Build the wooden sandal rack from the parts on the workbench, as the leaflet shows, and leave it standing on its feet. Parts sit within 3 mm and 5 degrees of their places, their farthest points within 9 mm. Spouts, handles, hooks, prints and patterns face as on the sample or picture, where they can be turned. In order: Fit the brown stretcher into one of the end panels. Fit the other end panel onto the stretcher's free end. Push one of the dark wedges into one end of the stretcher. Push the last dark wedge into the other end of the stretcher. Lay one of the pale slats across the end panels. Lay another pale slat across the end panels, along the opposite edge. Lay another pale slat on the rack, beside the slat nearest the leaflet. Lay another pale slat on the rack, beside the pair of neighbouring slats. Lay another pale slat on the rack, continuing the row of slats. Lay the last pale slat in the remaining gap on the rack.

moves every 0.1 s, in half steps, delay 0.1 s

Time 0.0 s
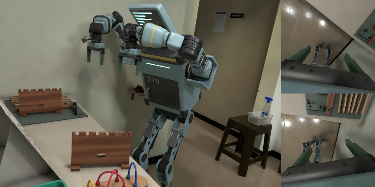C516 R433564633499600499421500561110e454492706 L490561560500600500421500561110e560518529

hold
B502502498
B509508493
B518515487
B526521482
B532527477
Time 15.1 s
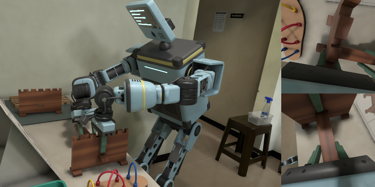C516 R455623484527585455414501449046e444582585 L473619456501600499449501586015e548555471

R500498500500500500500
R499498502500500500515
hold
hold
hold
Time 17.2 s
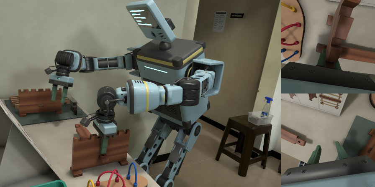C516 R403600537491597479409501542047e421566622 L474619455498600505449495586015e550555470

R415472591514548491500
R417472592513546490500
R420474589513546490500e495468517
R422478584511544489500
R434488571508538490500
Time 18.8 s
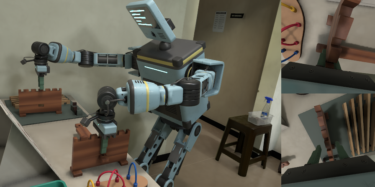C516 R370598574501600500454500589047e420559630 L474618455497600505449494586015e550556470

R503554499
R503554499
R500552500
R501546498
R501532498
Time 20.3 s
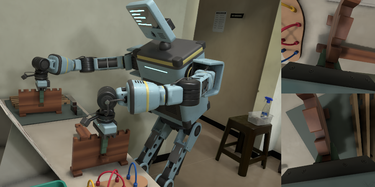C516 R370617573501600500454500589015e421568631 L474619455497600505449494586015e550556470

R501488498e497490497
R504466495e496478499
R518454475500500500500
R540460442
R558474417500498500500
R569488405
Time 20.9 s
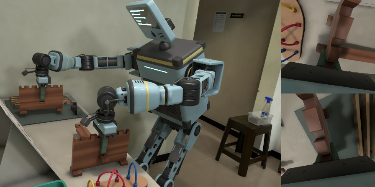C516 R375610567501600500454500589015e420565628 L474618455497600505449494586015e550555470

R579498408500498500500
R588500418500496500500e511506455
R597500428e511506461
R605500436500498500500e512512464
R609500441500498500500e514514465
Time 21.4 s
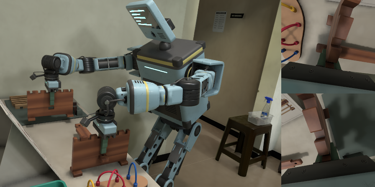C516 R397609543501600501452500588015e423566614 L474619455497600505449494586015e550556470

R610502448500496500500e516516465
R602504452e517514462
R591512458e519514462
R566520468501498498500
R538530478
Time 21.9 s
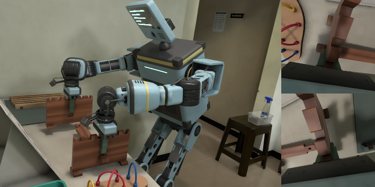C516 R425611529500600501450499587015e428571604 L474619455497600505449494586015e550556470

R516528491 L499500502
R505512498
R500500500
hold
hold
R507508494497500501500
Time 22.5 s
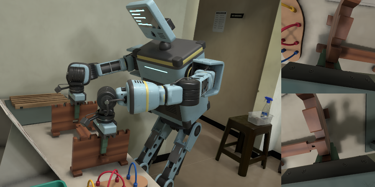C516 R431616526501600501449500586015e430574601 L474619455498600505450494586015e550555470

R514516486497502501500
R517512483
R514502482
R511498483
R508498484
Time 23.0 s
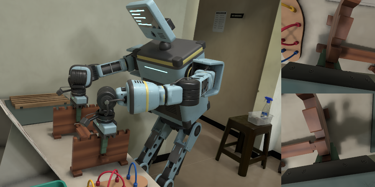C516 R434619522501600500450500587015e432575599 L474619455498600505450494586015e550555470

R506498490
hold
hold
L497498503499500502500
R503498497 L496500505496500500500
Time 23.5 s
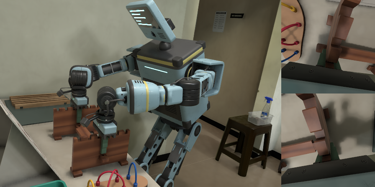C516 R435619520501600501450500587015e433575596 L474619455498600505449495586015e550555470

L495500507494500500500
L495500509494500500500
R503506497 L490498513
R505512498 L488498521
R506512496 L484498526
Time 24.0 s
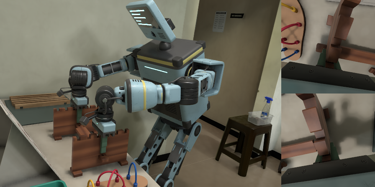C516 R435619520501600501450500587015e433575596 L473619456500600500449500586015e549555471

R506512496496500499500 L481498527
L482498525
L484498526503500503500
R506512496 L484498526
R507512494 L484498526
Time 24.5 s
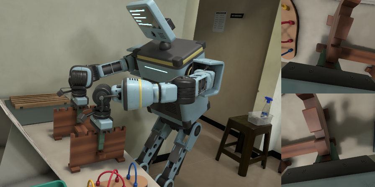C516 R435619520501600500450500587015e433575596 L470619462500600500449500586015e546555473

R507512494494498498500 L484498524505500504500
R507512492 L486498520507500505500
R509512488493500497500 L482498525509500505500
R510512487491500496500 L480496529510500508500
L480496529
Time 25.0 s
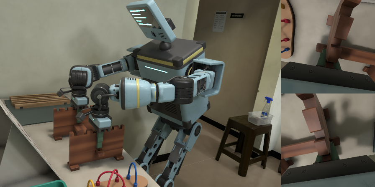C516 R435619520501600500450501587015e433575597 L468619465500600500449500586015e544556474

L484496526e494496500
R508504490494500498500 L491498512507502505500
R507498494500500500500 L501498496503502503500
R506496496 L502496494501500503500
L501496496
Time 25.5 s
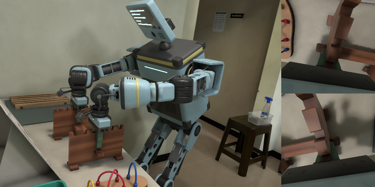C516 R435619520501600500450500587015e433575596 L468619465500600500449500586015e545555473

hold
L500498500
R500498500500500500500 L500498500500500500500
L500500500
R502500501500500500524 L500502500500500500524
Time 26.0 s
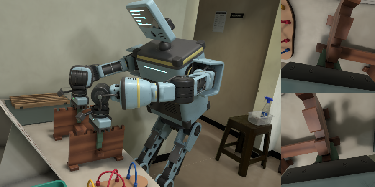C516 R435619520501600500450500587015e433575596 L468619464499600501449499586015e545555473

hold
hold
hold
R498498499 L500498500
R498476499 L500478500
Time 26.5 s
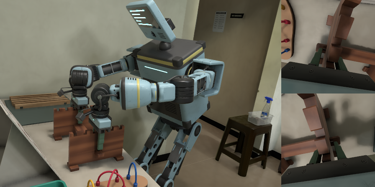C516 R435619520501600500450501587039e433575596 L468619464499600501449499586039e545555473

R500450500 L500452500
R500420500500502500500e491450496 L504422500
R498400506500506500500e482414502 L513402501
R490406532501528496500e471410530 L541400499500498500500
R482432564504552491500e464424559 L572414498
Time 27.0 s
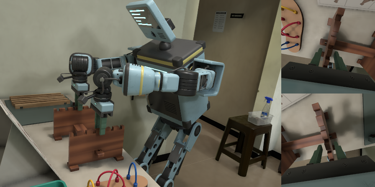C516 R435599521501600499454501589039e431563596 L471600464499600500449499586039e547547472

R474462593504564489500e458454591 L598438495
R469486612502568488500e458490613 L614466495
R466500620501568487500e465512628 L623492494e619494469
R465504622501568487500e476516632 L623504494
R466512620499568487500e488516635 L615518497501500498500
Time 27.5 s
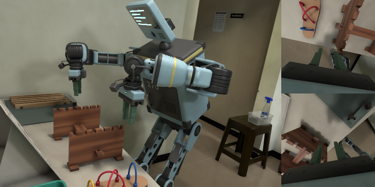C516 R427592548511599497513501599039e421554621 L499589463499600500448499586039e574540464

R465520617498570489500 L602528497
R466530614495568490500 L576528497
R466540609493568491500 L550520498
R466550605493566491500 L526512499
R467558601495564492500
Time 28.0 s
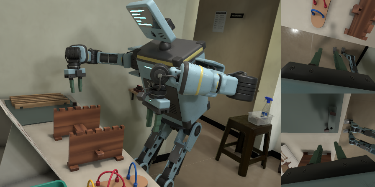C516 R417600580515598484572501570039e422558660 L521594462499600500448499586039e598544462

R471560585494556493500
R476558568493546495500
R485552544496530499500
R494546521500514500500
R498528506500504500500
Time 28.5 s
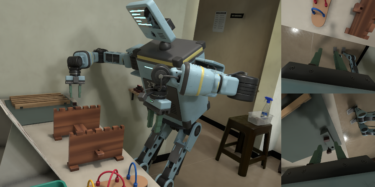C516 R411615599510596474594500534039e434558684 L521594462500600500448499586039e599544462

hold
hold
hold
R497512497500496500500
R495526496500492500500
R496532499
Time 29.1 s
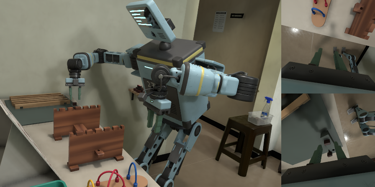C516 R411618599510596474594500534039e434559685 L521594462500600501448499586039e599544462

R498530499
R500518500
hold
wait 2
R500500500500500500461
hold
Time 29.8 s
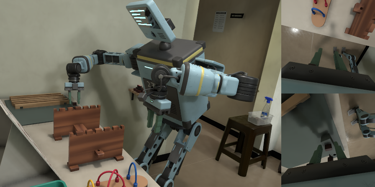C516 R410624599510596474593500537039e433560684 L521594462500600501448499586039e599544462

hold
hold
hold
hold
R500500500500494500500
R500500500500484500500
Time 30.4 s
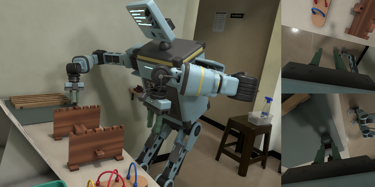C516 R410624599510596474593500537021e433560684 L521594462500600501448499586039e599544462

R500500500500478500500
R498500499500474500500
R498492499500478500500
R500482500500488500500
R500482500
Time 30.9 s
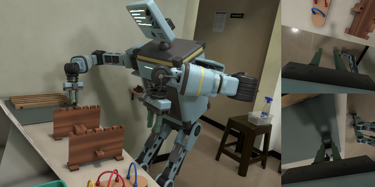C516 R410624599515596476584500554021e432561682 L521595462500600501448499586039e599544462

R500490500
hold
hold
R500478500
R501454496
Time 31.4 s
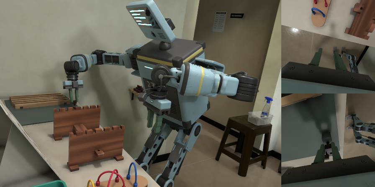C516 R410621599516596477583500555021e432561682 L521594462500600501448499586039e599544462

R507440477
R513438451
R520444420502502501500e466500438
R527458397e459502413
R531470383499502502500
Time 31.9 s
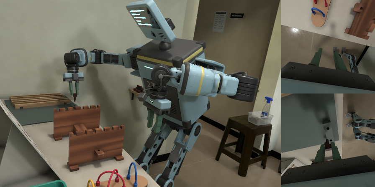C516 R413606588515596477584500554021e428560674 L521594462500600500448499586039e599544462

R532482379
R532488379500502500500
R532496379500504500500
R533498378e493500381
R531500381497502501500e502498391
